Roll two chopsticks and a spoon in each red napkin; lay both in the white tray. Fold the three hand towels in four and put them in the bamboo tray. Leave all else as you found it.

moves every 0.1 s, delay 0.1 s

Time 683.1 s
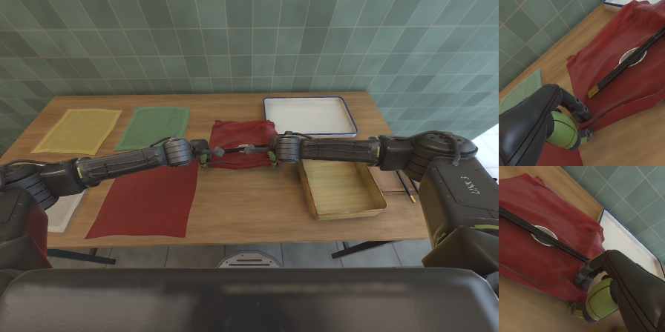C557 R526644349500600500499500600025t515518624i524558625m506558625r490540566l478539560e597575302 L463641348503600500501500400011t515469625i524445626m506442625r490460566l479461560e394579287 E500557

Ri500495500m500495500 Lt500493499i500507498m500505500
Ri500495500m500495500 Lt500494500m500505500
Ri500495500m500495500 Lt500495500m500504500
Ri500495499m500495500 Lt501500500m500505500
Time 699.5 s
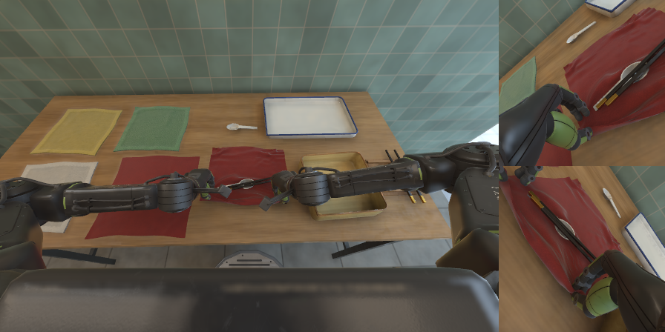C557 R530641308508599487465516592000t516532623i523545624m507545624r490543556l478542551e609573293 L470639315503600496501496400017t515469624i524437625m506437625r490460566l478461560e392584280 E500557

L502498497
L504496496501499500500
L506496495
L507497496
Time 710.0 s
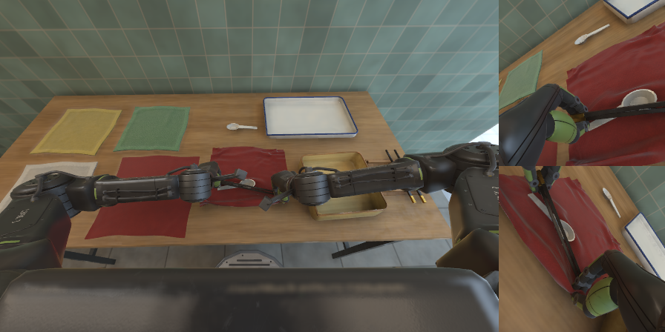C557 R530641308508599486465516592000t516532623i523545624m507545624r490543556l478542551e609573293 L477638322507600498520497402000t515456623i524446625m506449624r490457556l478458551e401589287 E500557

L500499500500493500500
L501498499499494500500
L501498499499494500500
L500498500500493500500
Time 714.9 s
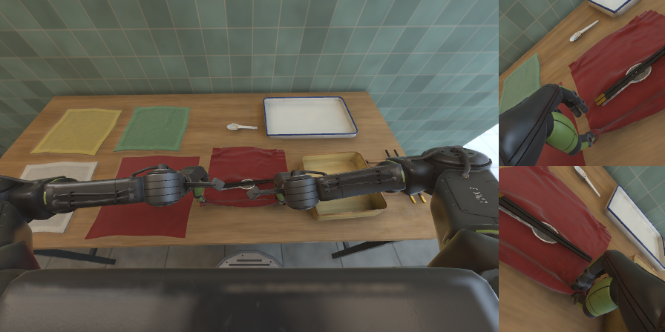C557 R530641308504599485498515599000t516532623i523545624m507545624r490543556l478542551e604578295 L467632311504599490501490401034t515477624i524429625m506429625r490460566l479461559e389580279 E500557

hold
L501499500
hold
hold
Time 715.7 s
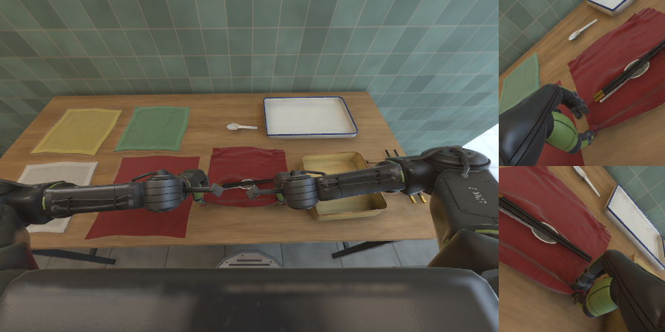C557 R530641308504599484499516599000t516532623i523545624m507545624r490543556l478542551e603578295 L467634310504600492501492400027t515474624i524432625m506433625r490460566l479461559e388580278 E500557

L500509493503500500500t500498500i500502500m500501500r500500501l501500500
L500507494503500500500t500497500i500502500m500502500r500499500
L501504496t500494499i500503500m500504499r500499498l500500498
Lt500502500i500499500m500499500r499500500l500500501
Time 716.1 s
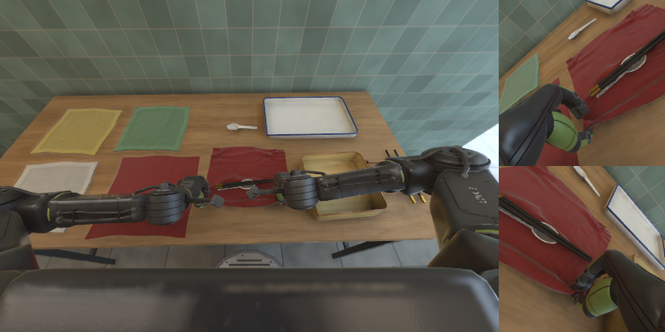C557 R530641308504599484499516599000t516532623i523545624m507545624r490543556l478542551e603578295 L467638308503600497501496400022t515471624i524434625m506434625r490459565l479461559e388584276 E500557

Lt500498500i500501500m500501500r500501500l500500501
L500499499t500503501i500499501m500499501r500500501
hold
L500502499
L500504499500499500500
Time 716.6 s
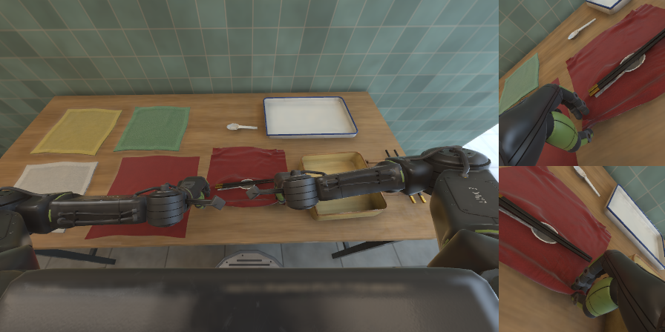C557 R530641308504599484499516599000t516532623i523545624m507545624r490543556l478542551e603578295 L467638308503600497501497400024t515472624i524433626m506434625r490460566l479461560e388584275 E500557

L500505499
L500505500
hold
hold
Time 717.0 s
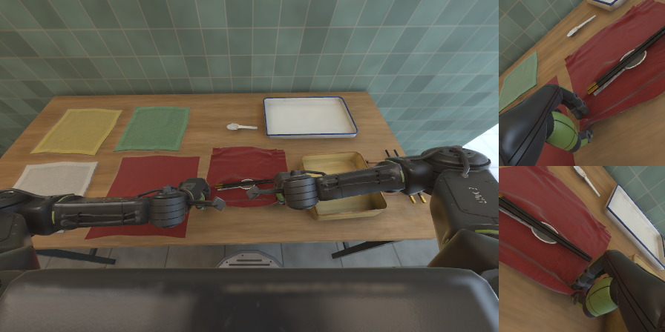C557 R530641308504599484499516599000t516532623i523545624m507545624r490543556l478542551e603578295 L466641308503600496502496400024t515472624i524433626m506434625r490459566l479461560e389585275 E500557

L500499499
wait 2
L500500499
L500501499
L501501499
L501501499
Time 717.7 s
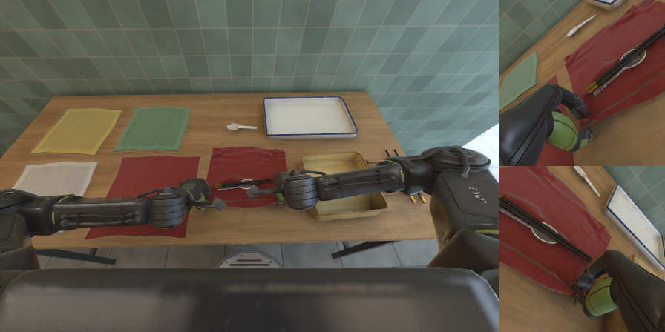C557 R530641308504599484499516599000t516532623i523545624m507545624r490543556l478542551e603578295 L466641308503600496502496400024t515472624i524433626m506434625r490459566l479461560e389585275 E500557

L500501499
L500502499
L500502499
L500502498
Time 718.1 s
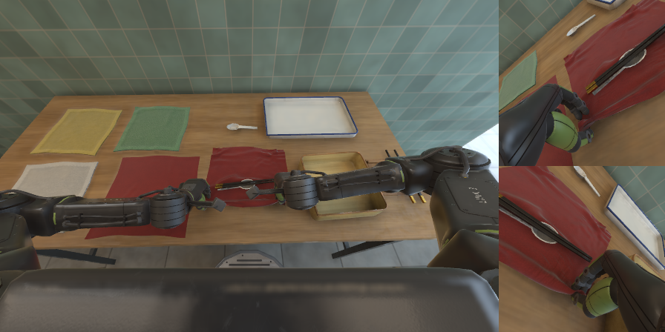C557 R530641308504599484499516599000t516532623i523545624m507545624r490543556l478542551e603578295 L467642308503600497502497400024t515472624i524434626m506434625r490459566l479461560e389585275 E500557

hold
L500502498m500499501
Li500500499m500498501
hold
Lt500495500i500505500m500504501
Li500503501
Lt500495500i500504500m500504500
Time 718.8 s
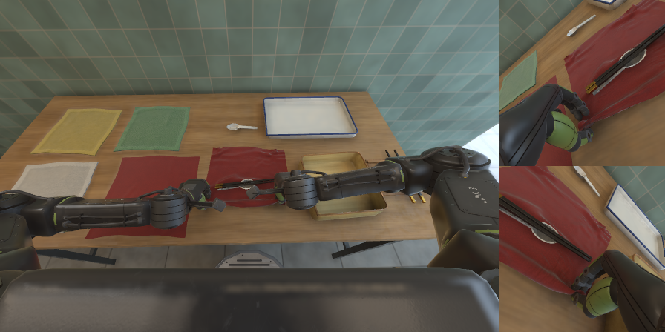C557 R530641308504599484499516599000t516532623i523545624m507545624r490543556l478542551e603578296 L466642308503600497502497400019t515470624i524436625m506437625r490459566l479461560e389586275 E500557

Lt500496500i500506500m500504501
Lt500496500m500504501
L500501498t500496500i500506500m500504501
Lt500495500i500506500m500504501
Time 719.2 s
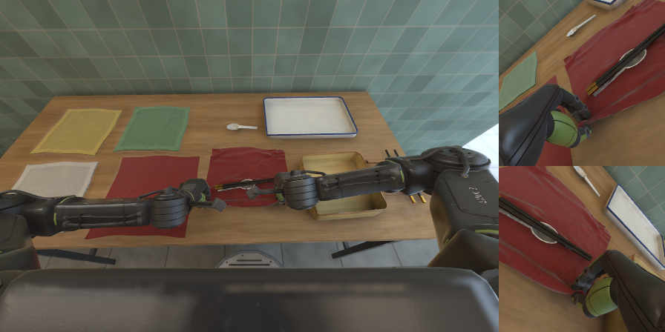C557 R530641308504599484499516599000t516532623i523545624m507545624r490543556l478542551e603578295 L467642308503600497502497400008t515465624i524442626m506443625r490459566l479461560e389586275 E500557

Lt500495500i500506500m500504500
L500502498t500495500i500507499m500505500
Lt500495500i500507498m500505500
L500501498t500493499m500502500
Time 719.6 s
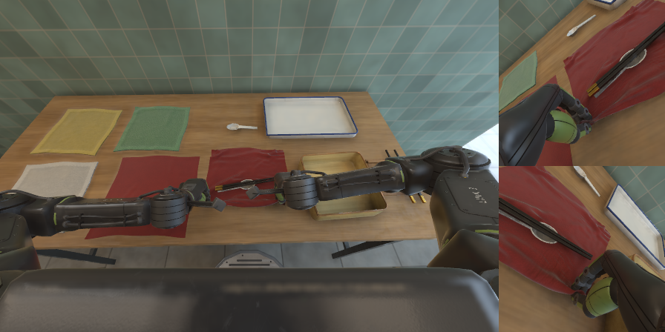C557 R530641308504599484499516599000t516532623i523545624m507545624r490543556l478542551e603578295 L466642308503600497502497400000t515462625i524448626m506448625r490459566l479461560e389585275 E500557

Lt500490497i498504499m500502499l500500499
L500502498t501483494i497507498m499505497r500500497l500500497
Lt502478491i496510496m499508495
Lr500500497l501500497
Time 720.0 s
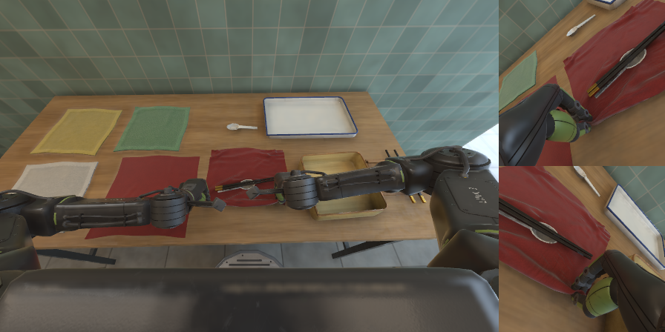C557 R530641308504599484499516599000t516532623i523545624m507545624r490543556l478542551e603578296 L467642308503600497502497400000t514461625i524449626m506448625r490459564l479461558e389585275 E500557

Lm499508496r500500497l501499498
L500501499l501499498
Lr500500497l500500498
Lt503480492l500500498
L500501500r500499497l500500498
Ll500499498
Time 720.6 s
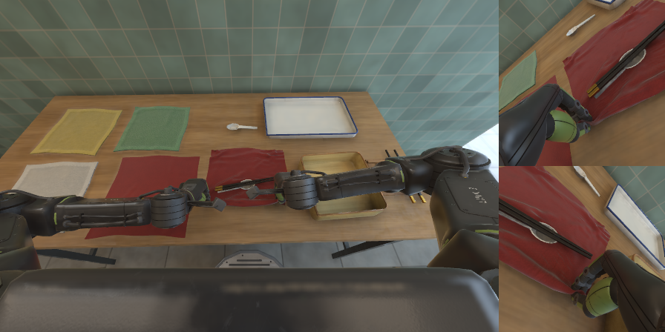C557 R530641308504599484499516599000t516532623i523545624m507545624r490543556l478542551e603578296 L467642308503600497502497400000t514460625i524449626m505448625r490460559l479460554e389586275 E500557

Lr500499498l500499498
hold
L500501500r499499499l500499499
hold
Lr500499499
Lr500499499
hold
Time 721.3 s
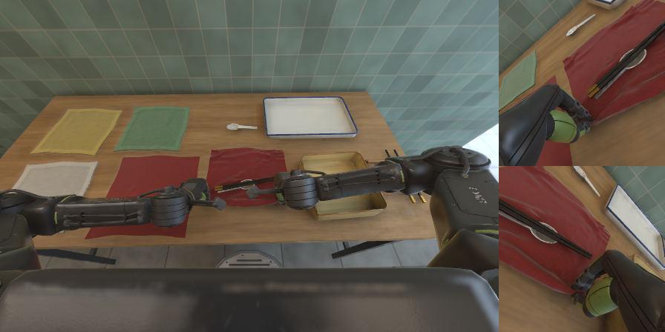C557 R530641308504599484499516599000t516532623i523545624m507545624r490543556l478542551e603578296 L467642309503600497502496400000t514461625i524450626m505449625r490457556l478458551e389585275 E500557

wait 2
R501498500 L499499500498500500500
R501497500 L499497501497500500500
R500497500499500501500 L499495502497500500500
R500497500 L500494502496500500500
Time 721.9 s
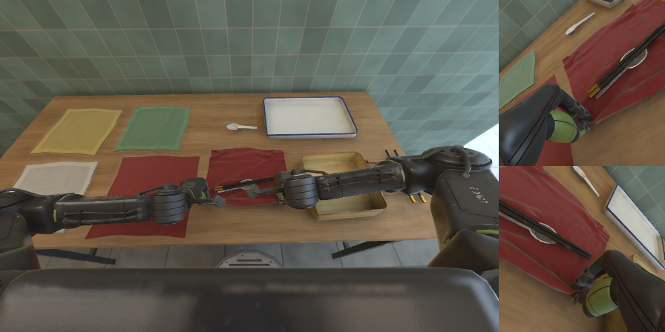C557 R530641309504599484499516599000t516532623i523545624m507545624r490543556l478542551e604578295 L466642309503600493502493400000t514460625i524450626m505449625r490457556l478458551e389584275 E500557

R501496500 L500494501496500500500
R501496500 L500494501496501500500
R501496500 L499494501496501500500
R501497500499500500500 L499495501496500500500
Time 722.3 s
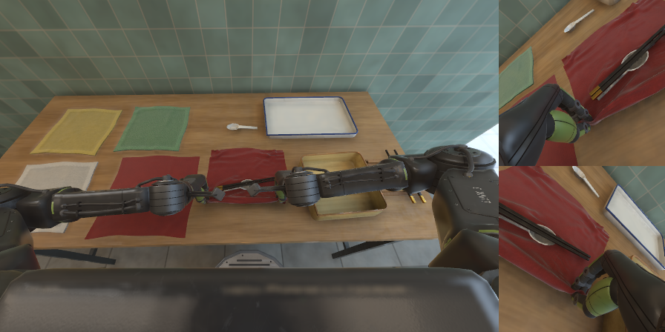C557 R530640309503599483499517599000t516532623i523545624m507545624r490543556l478542551e604577295 L466640310503599488501488401000t514460625i524450626m505449625r490457556l478458551e389583277 E500557

R501498500 L500496501
hold
L500499499
hold
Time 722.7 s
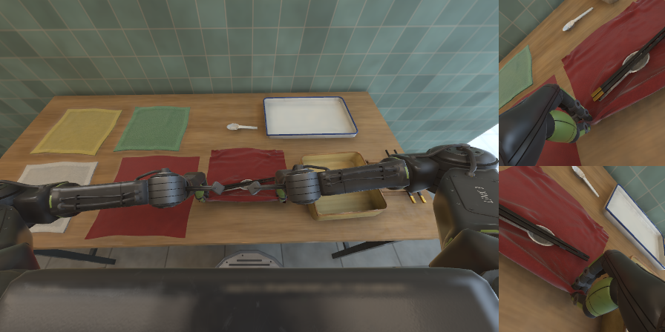C557 R530639309503598482499518598000t516532623i523545624m507545624r490543556l478542551e604577295 L466638310503599484501484401000t514460625i524450626m505449625r490457556l478458551e389582278 E500557

hold
R500497500 L500498501499500500500
R500496502499500500500 L500497503498500500500
R500496503498500500500 L501497503497500499500
R500496503497500500500 L501497503497500499500
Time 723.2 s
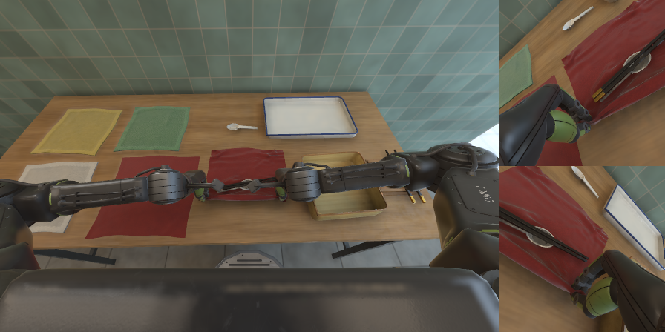C557 R530638310503598481499519598000t516532623i523545624m507545624r490543556l478542551e604576296 L466638311504598482501482402000t514460625i524450626m505449625r490457556l478458551e389581278 E500557

R500496504497500499500 L500496504497500500500
R500496504498500499500 L501496505497500500500
R500496504498500500500 L501497504497500500500
R501497504497500500500 L501498504497500500500
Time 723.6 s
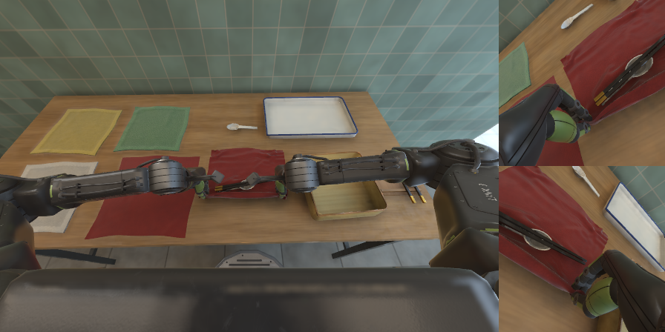C557 R530637312504597477499523597000t516532623i523545624m507545624r490543556l478542551e604574297 L466636313504597477501476403000t514460625i524450626m505449625r490457556l478458551e389580280 E500557

R501497505497500500500 L500498505497500500500
R500498506497500500500e499495503 L500497505497500500500
R500498506497500500500e499495503 L500498505498500500500
R500498506497500500500e499495503 L501498505498500500500
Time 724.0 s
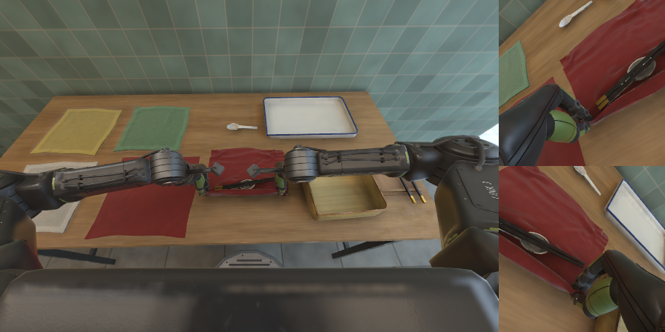C557 R530636314504596473499527596000t516532623i523545624m507545624r490543556l478542551e604573297 L466636315504596473501472404000t514460625i524450626m505449625r490457556l478458551e390579281 E500557

R500498506497500500500 L501498504497500500500
R500498505497500500500 L500498505497500500500
R500498506497500500500 L500499505497500500500
R500499506497500500500 L500499504497500500500
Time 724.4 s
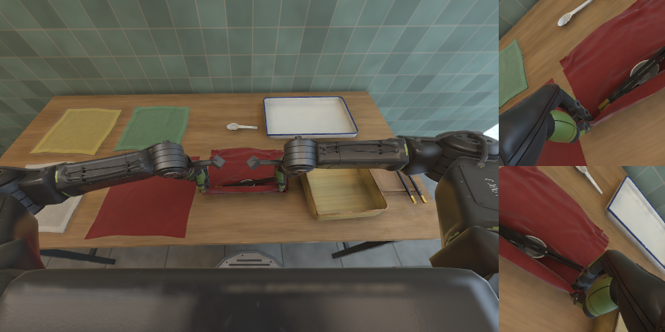C557 R530635317504595468499532595000t516532623i523545624m507545624r490543556l478542551e603571298 L466635317504595468501468405000t514460625i524450626m505449625r490457556l478458551e391578283 E500557

R500499506498500500500 L500499504497500500500
R500499506498500500500 L500499505498500500500
R500499506497500500500 L500499504498500500500
R500499505497500500500 L500500504497500500500
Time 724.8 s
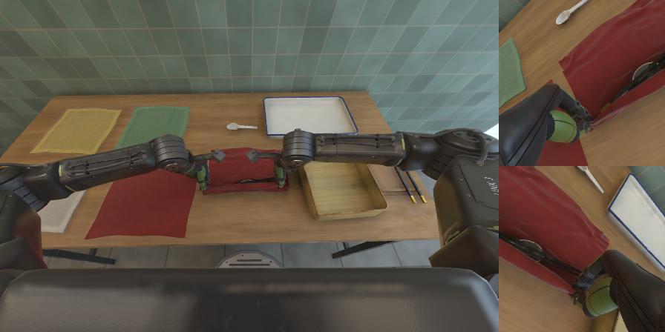C557 R530635320504593465499536593000t516532623i523545624m507545624r490543556l478542551e602570299 L466635319505593464501464407000t514460625i524450626m505449625r490457556l478458551e392578284 E500557

R501500505498500500500 L500500503
R501501504498500500500 L500500503498500500500
R500500504498500500500 L501500503498500500500
R500500504498500500500 L501500503498500500500
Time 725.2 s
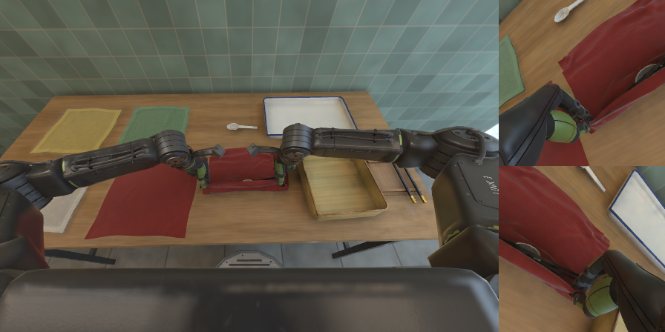C557 R530636322504592461499539592000t516532623i523545624m507545624r490543556l478542551e602570300 L466635321505592461501461408000t514460625i524450626m505449625r490457556l478458551e393578285 E500557

R500500504498500500500 L500500503498500501500
R500500504498500500500 L500499502
L500499501499500500500
hold
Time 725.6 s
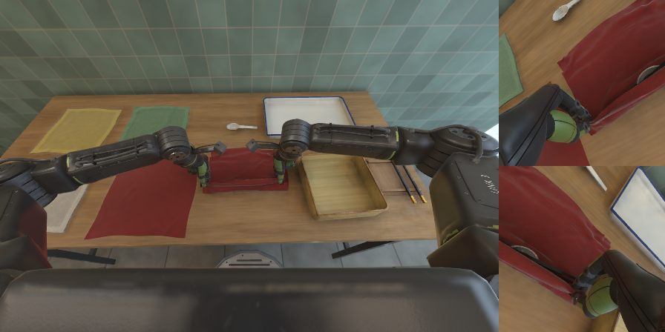C557 R530636324504591458499542591000t516532623i523545624m507545624r490543556l478542551e601570300 L466636322504591458501458409000t514460625i524450626m505449625r490457556l478458551e394578287 E500557

hold
hold
hold
R500500501499500500500 L500500501499500500500
R501500504498500500500 L500501503498500500500
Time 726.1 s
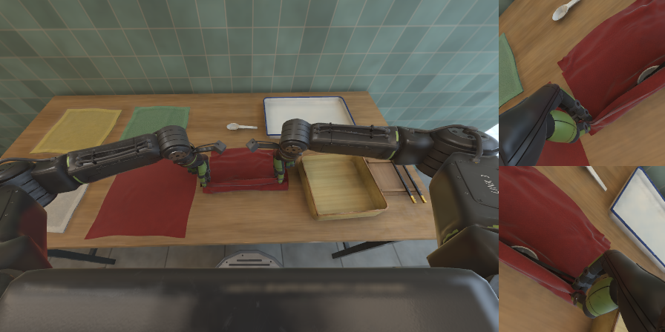C557 R530636325504591458499542591000t516532623i523545624m507545624r490543556l478542551e601570300 L466636322504590458501458409000t514460625i524450626m505449625r490457556l478458551e394578287 E500557

R501500505498500500500 L501501505498500500500
R501501504498500500500 L501501505498500500500
R501501504498500500500 L500501504498500500500
R501500504498500500500 L500501504498500500500
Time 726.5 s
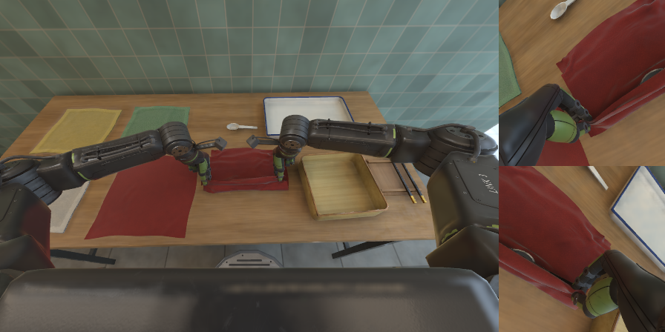C557 R530637327504589455499545589000t516532623i523545624m507545624r490543556l478542551e600570301 L467636324504589454501454411000t514460625i524450626m505449625r490457556l478458551e395578288 E500557

hold
R500499500499500500500
hold
hold
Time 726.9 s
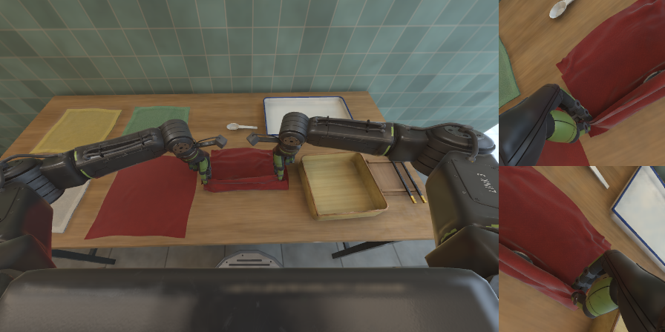C557 R530637328504588453499547588000t516532623i523545624m507545624r490543556l478542551e599570301 L467637325504588453501453412000t514460625i524450626m505449625r490457556l478458551e396578289 E500557

hold
R500500501 L500500500
R501501502 L500502501
R501501503 L501502502500500501500
R501501503 L501502502
